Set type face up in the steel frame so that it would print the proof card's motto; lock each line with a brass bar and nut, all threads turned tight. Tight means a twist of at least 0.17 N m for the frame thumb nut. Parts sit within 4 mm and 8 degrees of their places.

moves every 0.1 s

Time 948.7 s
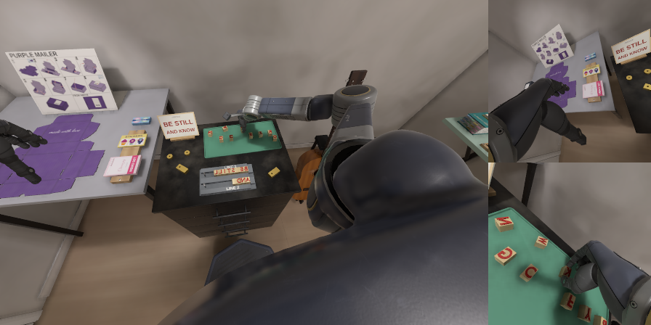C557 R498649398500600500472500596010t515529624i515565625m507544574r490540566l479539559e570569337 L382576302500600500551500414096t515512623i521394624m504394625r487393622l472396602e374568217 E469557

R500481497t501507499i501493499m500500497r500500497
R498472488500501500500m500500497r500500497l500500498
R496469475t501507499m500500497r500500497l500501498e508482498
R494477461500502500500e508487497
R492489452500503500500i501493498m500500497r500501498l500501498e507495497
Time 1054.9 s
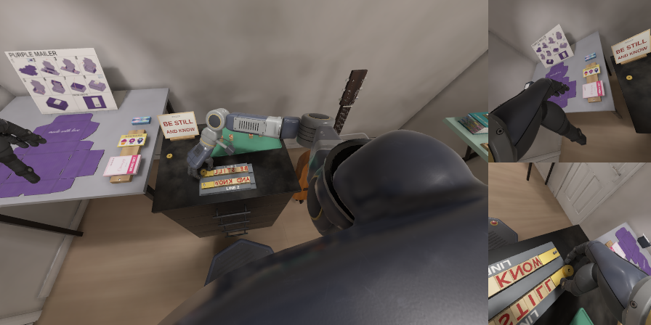C557 R459645332501600500427501432030t515524624i524570625m507570625r490540565l479539559e553590336 L382576302500600500551500414096t515512623i521394624m504394625r487393622l472396602e374568217 E469557

R500499499499445500500e447487512
R500499499500444501500
R500499499500443501500e441482503
R500499498500443500500
R500499499501444500500
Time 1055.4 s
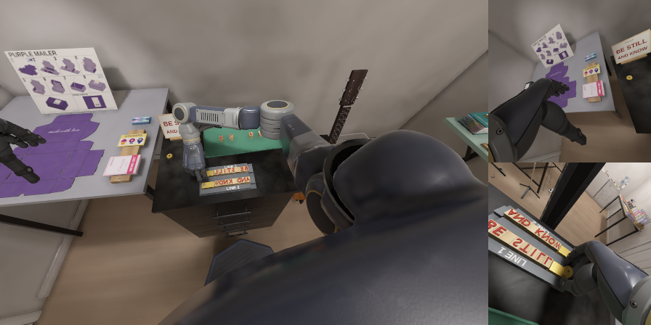C557 R458645332500600500525500403030t515524624i524570625m507570625r490540566l479539560e523581339 L382576302500600500551500414096t515512623i521394624m504394625r487393622l472396602e374568217 E469557

R501500499501444500500e451483490
R501500499501449500500
R501499500501460500500
R502500500500474499500
R502500500500488499500
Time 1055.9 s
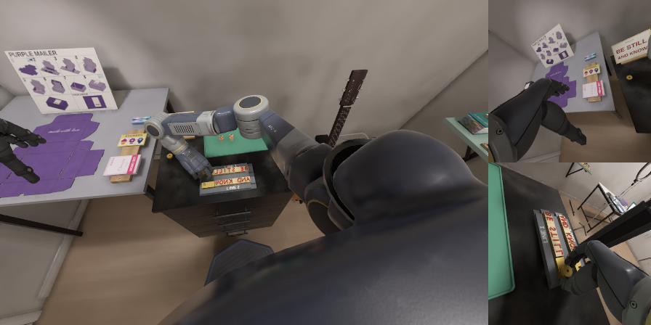C557 R458645332500600500584500445030t515524624i524570625m507570625r490540566l479539560e506576334 L382576302500600500551500414096t515512623i521394624m504394625r487393622l472396602e374568217 E469557

hold
hold
hold
Rt500504500i500495500m500495500
hold
Rt500504500m500495500
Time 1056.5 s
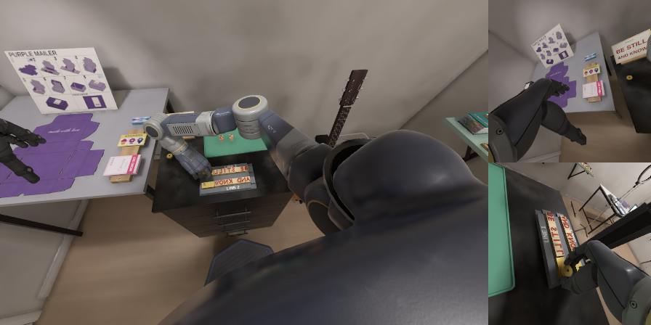C557 R458645332501600500584500446023t516528624i524565625m507566625r490540566l479539560e505575334 L382576302500600500551500414096t515512623i521394624m504394625r487393622l472396602e374568217 E469557

Rt499504500i500495500m500495500
Rt499504500i500495500m500495500
Rt500499500i500497500m500495500
Rt500503499i499498499m500498499
Rt501512496i498495498m499495497r500501498l500500498
Rt502521494i498491497m499492496r500500497
Rt502522493i498490497m499491496l501500497
R502499499500505501500m500491496r500500497
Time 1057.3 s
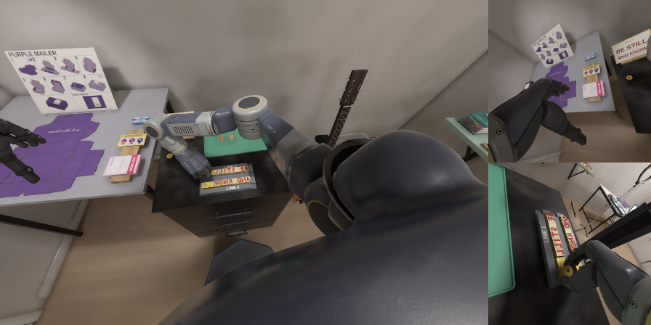C557 R458645332501600500584500445016t515531624i524563625m506562625r491540563l479539558e505575334 L382576302500600500551500414096t515512623i521394624m504394625r487393622l472396602e374568217 E469557

R502499499500515501500i499489496m500490496r500500497l501501498e506501503
R502499499500529500500l500500498
R502500500500544500500r500500497l500500498
R502500500500553500500e539513510
R503499500500557501500i498490497r499500497l500501498
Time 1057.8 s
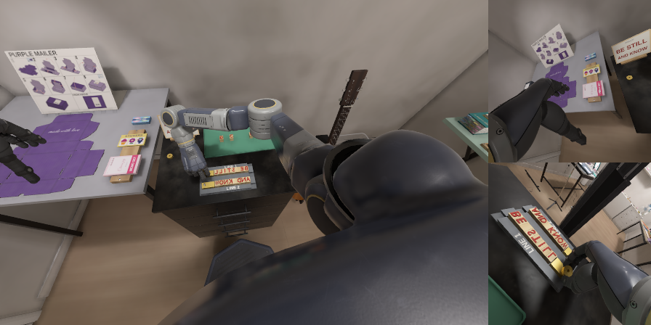C557 R458645332500600500535500406016t514531624i525562625m506562625r491540559l479540554e517580338 L382576302500600500551500414096t515512623i521394624m504394625r487393622l472396602e374568217 E469557

R503499499500557501500e555515507
R503500499500557500500
R503500499500557500500t504520493r500501499l500501498
R503500499500557500500e556516490
R503500499500555500500
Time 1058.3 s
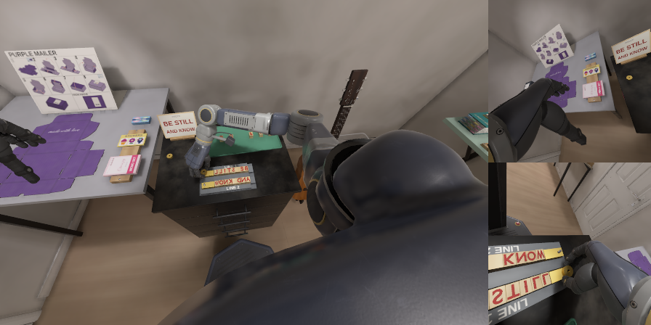C557 R459645332501600500433501426016t513531624i525562625m506562625r490541557l478541552e548589337 L382576302500600500551500414096t515512623i521394624m504394625r487393622l472396602e374568217 E469557

R502500499500550501500t506520493r500501499e540505489
R502500498501546501500e530512485
R503500498501544500500e520519483
R502500497500543500500r500502499
R502500497500543499500
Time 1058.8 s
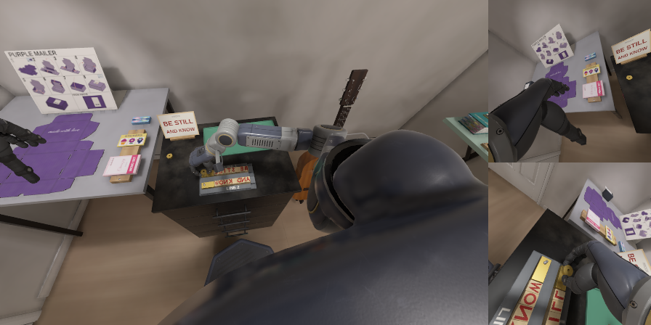C557 R459645332500600499400500505016t515531624i525562625m506563625r490542556l478541551e563596329 L382576302500600500551500414096t515512623i521394624m504394625r487393622l472396602e374568217 E469557

R502500497501545499500
R501500497501548500500
R501500497501552500500
R500499498501554499500
R500499498501546499500e455517490
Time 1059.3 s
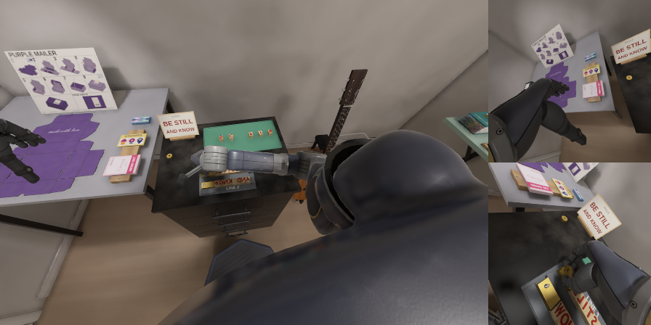C557 R458645332499600499445500583016t514532624i525562625m506563625r490543556l478541551e550613318 L382575302500600500551500414096t515512623i521394624m504394625r487393622l472396602e374568217 E469557

R501500498501535499500
R501499498501520499500
R501499498
hold
hold
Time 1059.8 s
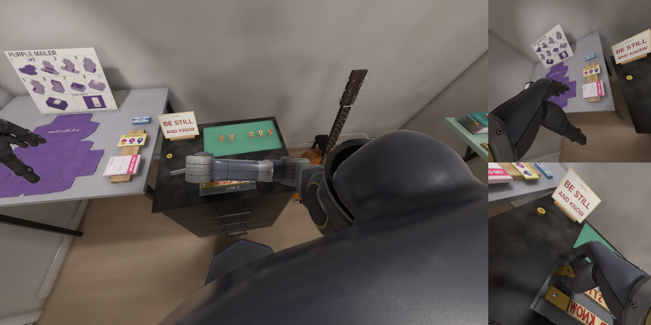C557 R459645331500600500475500597016t514532624i525563625m506563625r490543556l478541551e540616316 L382576302500600500551500414096t515512623i521394624m504394625r487393622l472396602e374568217 E469557

R501499499500498500500t503511497i498493498m500493497
R501499499500495500500t500501500i500499500m500499500
R501499499500483500500t500499500i500501500m500501500e516495504
R501500498500471499500t500498500i500503500m500503500
R502500498500471500500t500497500i500504500m500504500
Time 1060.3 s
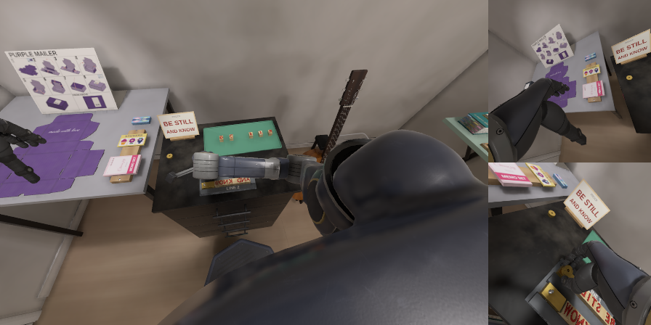C557 R459645331500600500452500588020t515530624i525565626m506565626r490543556l478541551e547614318 L382576302500600500551500414096t515512623i521394624m504394625r487393622l472396602e374568217 E469557

R502499499500478500500t500494500i500506500m500506500r500499502l500499501
R501499499500488500500t500495500i499505499r500498504e510494505
Ri499503499l501498505
Ri499500500r500499506
Rm500500499r500499505
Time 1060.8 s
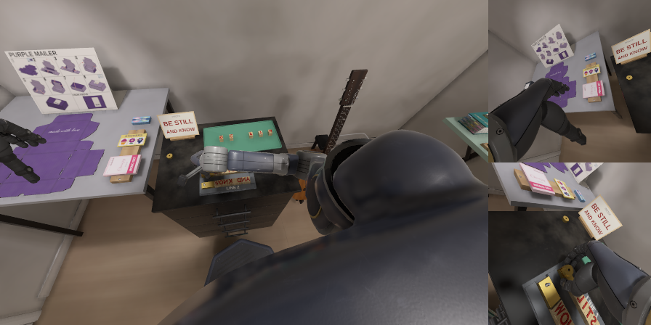C557 R459645331500600500435500576031t514524624i524571625m506571626r490541560l479539555e553612319 L382576302500600500551500414096t515512623i521394624m504394625r487393622l472396602e374568217 E469557

Rt501504500i500497500m500495499r500499506l500500505
Ri500495500
Ri500495500
Rt500503500i500496500m500496500
Rt500503500i499500500m500501500
Ri500501500
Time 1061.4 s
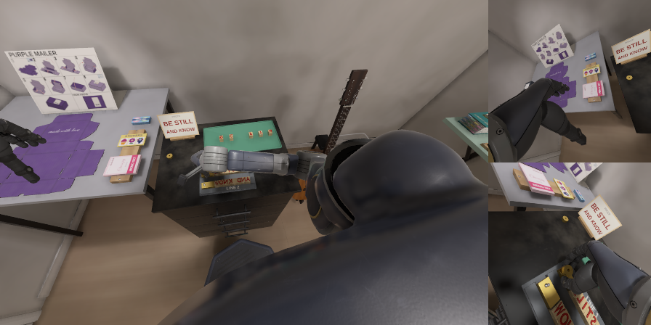C557 R459645331500600500435500576022t515530624i524566625m506567625r490540566l479539560e553612319 L382576302500600500551500414096t515512623i521394624m504394625r487393622l472396602e374568217 E469557

Rt500503500
Rt500503500
Rt500503500
Rt500503499i499497499m500498499l500500499
Rt501511496i499492498m500494498r500500498l500500498
Rt502520493i498488497m499490497r500500497l501500497
R501500500500504500500t502522492i498488497m499490497
R500499500500522500500r500500497l501501497
R500499500500542500500m500491497r500500497e460512493
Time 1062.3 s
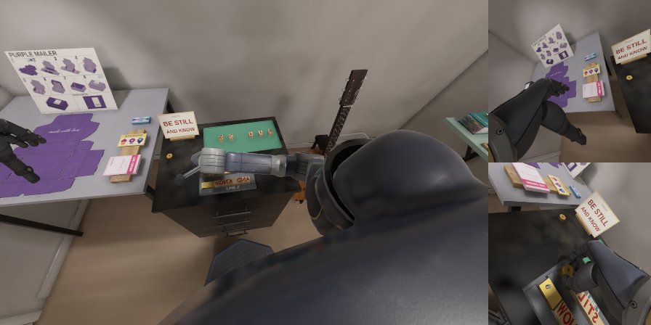C557 R458645331500600499447501585017t514533624i524564625m506565625r490540563l479540557e548614318 L382576302500600500551500414096t515512623i521394624m504394625r487393622l472396602e374568217 E469557

R501500500501551500500t504522492l500500498
R501500500501549500500r500500497l500500498e451503494
R502499500500531500500
R503499500500511500500t508521492m499490496r500500497l500501498
hold
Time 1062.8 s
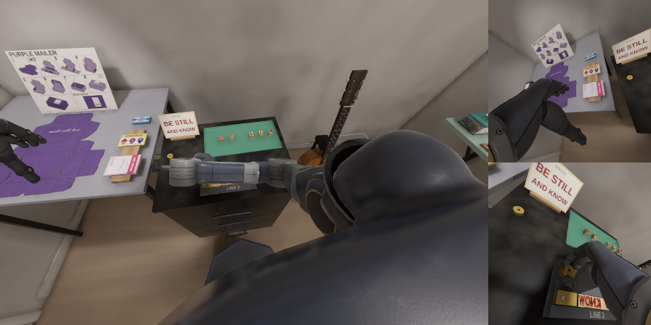C557 R458645331500600500509500600016t511534623i524563625m506566625r491540559l479540554e531616315 L382576302500600500551500414096t515512623i521394624m504394625r487393622l472396602e375568217 E469557

Rt509521492r499501498l500501498
Rt507516495i499493498m500492497r500501499
R503500500500499499500t502505498i499497499m500498499r500500501l500499500
R503500500500495500500t499499500i500501500m500501500l500499501
R503499501500482500500t499498500i499502500m500503500
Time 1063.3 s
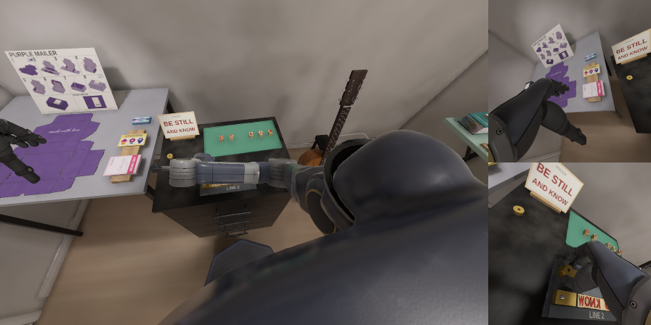C557 R459645331500600500507500600018t511532623i524564625m506566625r491540558l478540552e531616315 L382576302500600500551500414096t515512623i521394624m504394625r487393622l472396602e374568217 E469557

R502499500500467500500t500497500i500503500m500504500e532499505
R502500500499460500500t500497500i500504500m500505500
R502500500500459500500t502494500i500504500m500502500r500500502l501499503e540492506
R501499499500464500500t503495501l501499504
R501499498500471501500r499501504l500499503
